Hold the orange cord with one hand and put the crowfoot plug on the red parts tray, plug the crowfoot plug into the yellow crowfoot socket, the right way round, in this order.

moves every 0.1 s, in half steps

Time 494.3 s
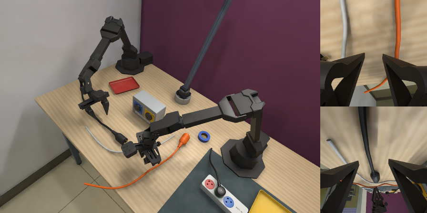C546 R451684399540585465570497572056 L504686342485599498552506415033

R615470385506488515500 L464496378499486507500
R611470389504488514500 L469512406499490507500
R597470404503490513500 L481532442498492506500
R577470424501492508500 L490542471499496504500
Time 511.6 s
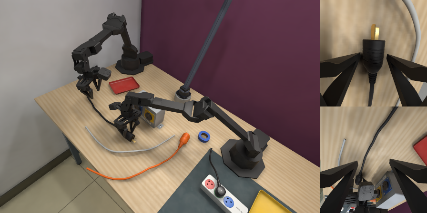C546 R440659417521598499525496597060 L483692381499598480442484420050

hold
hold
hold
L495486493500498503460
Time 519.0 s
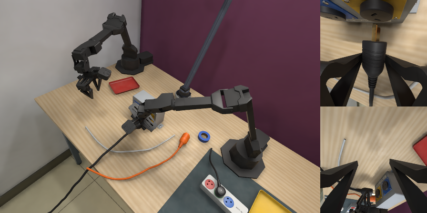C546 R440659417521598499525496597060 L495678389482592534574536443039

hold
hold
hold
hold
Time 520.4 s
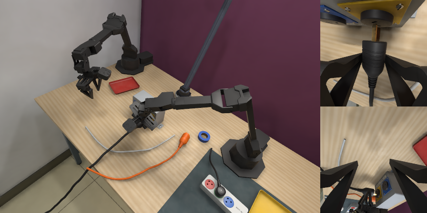C546 R440659417521598499525496597060 L497678391484593534574534443039

L500458521502504507500
L502458523
L504458524502504507500
hold
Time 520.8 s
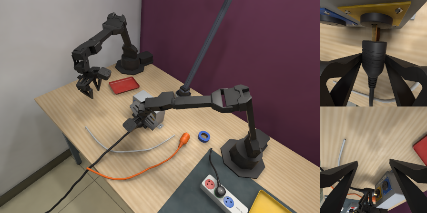C546 R440659417521598499525496597060 L497678392484593534575534442039

hold
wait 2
L502460525502506507500
L517462554506512505500
L535464589510518501500
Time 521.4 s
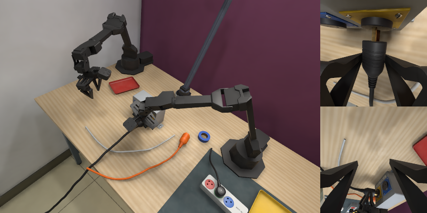C546 R440659417521598499525496597060 L498678393485593534574533442039

L550462615511522499500
L564458642510526498500
L563438646500526503500
L553430639495526506500
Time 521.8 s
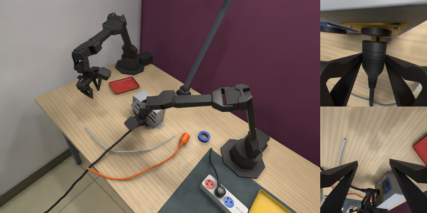C546 R440659417521598499525496597060 L499679395487593534574532442039

L552476635511526499500
L551516632532528493500
L550478636520528498500
L552440637500524503500
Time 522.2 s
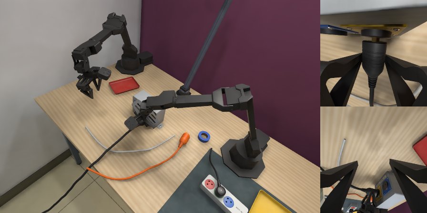C546 R440659417521598499525496597060 L499679395486592537573535441039

L554478632507522495500
L552516627523526491500
L550478633515526497500
L552440637499524502500
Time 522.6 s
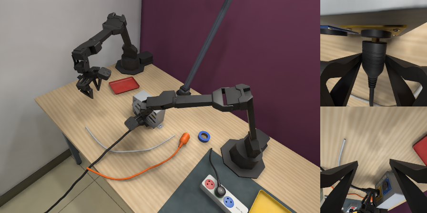C546 R440659417521598499525496597060 L499679395486592537573535441039

L553478630505522497500
L550516628522526492500
L547478631516526500500
L550438633497524503500
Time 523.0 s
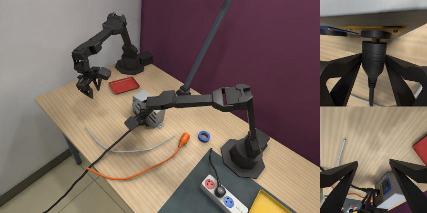C546 R440659417521598499525496597060 L499679396486592537573535441039

L551476626505522497500
L551514623523524491500
L550478628515526497500
L551438629499522502500
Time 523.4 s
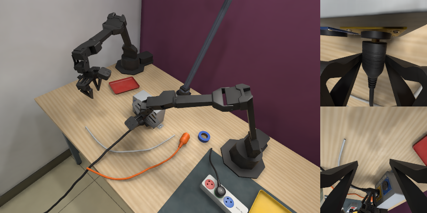C546 R440659417521598499525496597060 L500679396486592537573535441039

L554476626505522497500
L552514622522526492500
L550476628514526499500
L551438632497524503500
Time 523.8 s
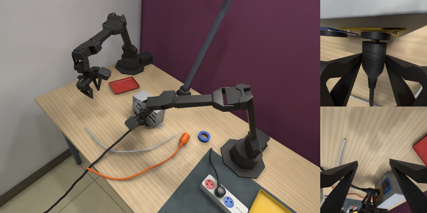C546 R440659417521598499525496597060 L500679396486592538573535441039

L552478627505522497500
L551516623522524492500
L550478628515526497500
L550440630497522503500
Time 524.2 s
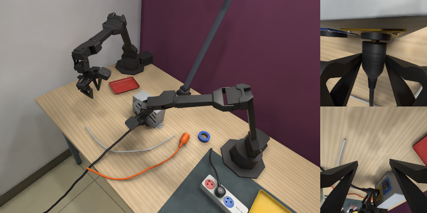C546 R440659417521598499525496597060 L500679396486592538573535441039

L551478626504522495500
L548516624522524492500
L547476628515526497500
L547438631499522502500
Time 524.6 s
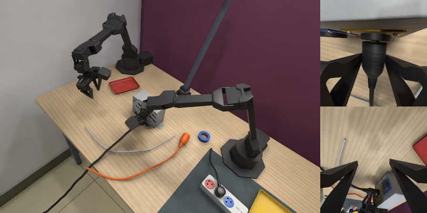C546 R440659417521598499525496597060 L500679396486592537573535441039

L548476626505522497500
L546514622522524492500
L546476625516526500500
L548438629497522503500
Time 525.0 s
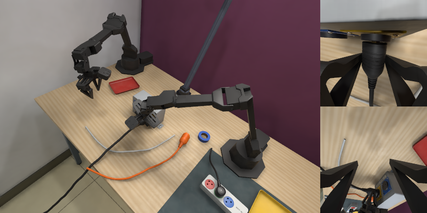C546 R440659417521598499525496597060 L500679396486592537573534440039

L551476623505520497500
L550514621522524492500
L549476625517524499500
L551438629497522503500
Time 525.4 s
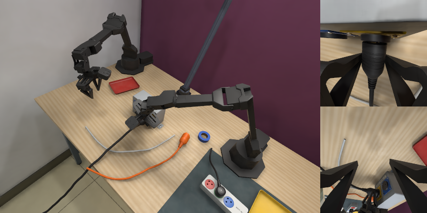C546 R440659417521598499525496597060 L500679397486592538573535441039

L552476625505522497500
L550516621523524491500
L546492619525524495500
L543458620513520500500
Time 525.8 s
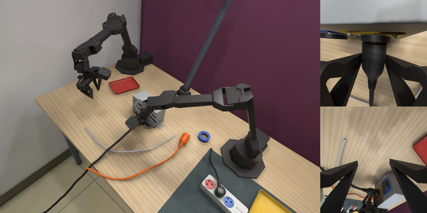C546 R440659417521598499525496597060 L500679397486591539573536441039

L542450618502520501500
L542448618
hold
hold
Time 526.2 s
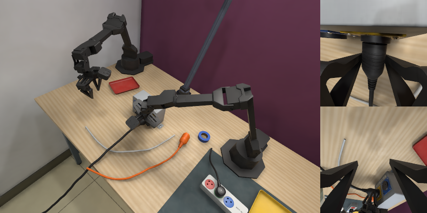C546 R440659417521598499525496597060 L501679397487592536574533442039

hold
hold
hold
hold
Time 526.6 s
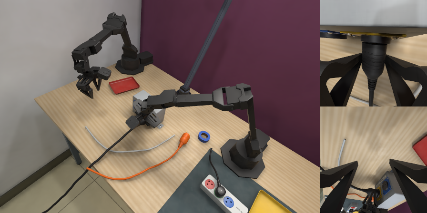C546 R440659417521598499525496597060 L501679397487593535574533441039

hold
hold
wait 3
L545434627499522507500
L551430632495522506500
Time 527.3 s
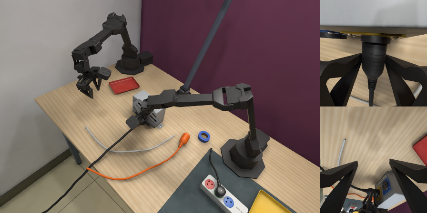C546 R440659417521598499525496597060 L501679397487593535574532441039

L554476629510522498500
L552514625530524492500
L551476629521526497500
L554436632500524503500
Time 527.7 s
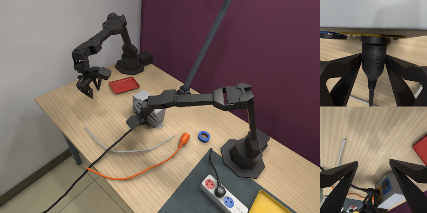C546 R440659417521598499525496597060 L501679397486592536574534442039

L555476627507522495500
L555518624525524489500
L549494625525524495500
L546460625513520497500
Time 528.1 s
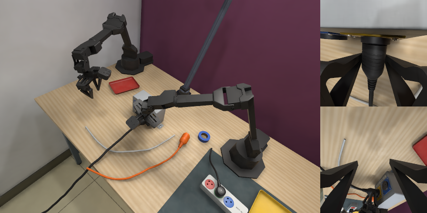C546 R440659417521598499525496597060 L501679397486591538573535442039

L546452622502520501500
hold
hold
L529456590506514505500
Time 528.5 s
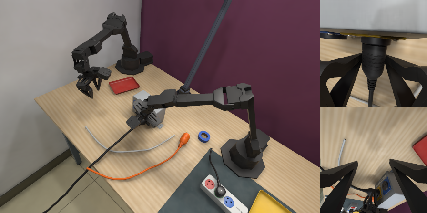C546 R440659417521598499525496597060 L501679397486593535575533442039

L513458556506506508500
L491454516504496514500
L476448485503492515500
L484454497503494513500
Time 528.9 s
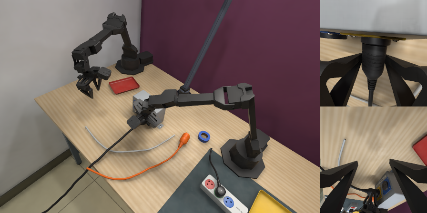C546 R440659417521598499525496597060 L501679397485593535575534443039

L497458516504498508500
L500460521505500507500
hold
hold
L500460521505500507523
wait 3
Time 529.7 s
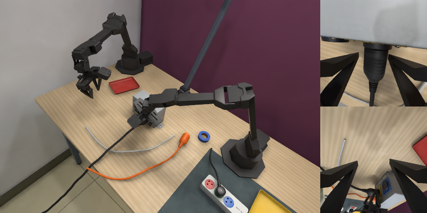C546 R440659417521598499525496597060 L501679399485592536575534443060

hold
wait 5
L496460505
L492440494502500510500
L491414482498500512500
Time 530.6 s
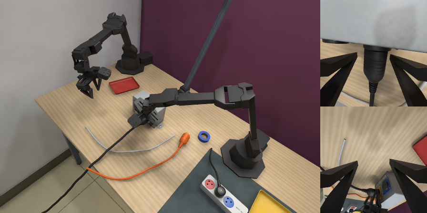C546 R440659417521598499525496597060 L502678399486592536575534443062

L496388473492500509500
L501370467485502506500
L511374459471504497500
L514384455462504489500
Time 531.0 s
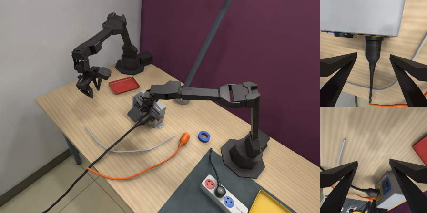C546 R440659417521598499525496597060 L504665393490596526575524439062

L519392456458504488500
L518402466462504489500
L514430480474504494500
hold
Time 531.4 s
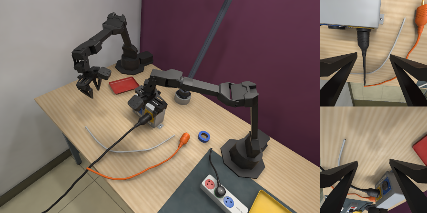C546 R440659417521598499525496597060 L507654387499600508575506434062

hold
hold
hold
hold
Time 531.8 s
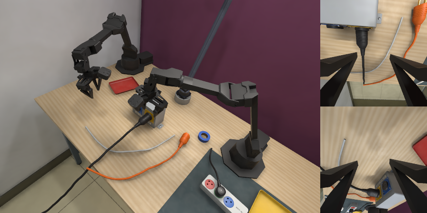C546 R440659417521598499525496597060 L507653387499600506575505434062

hold
hold
hold
hold
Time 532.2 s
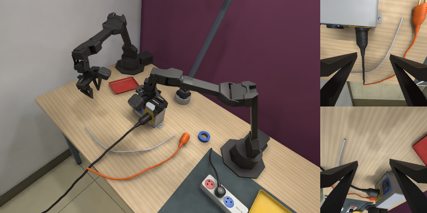C546 R440659417521598499525496597060 L507653387499600506575505434062

done
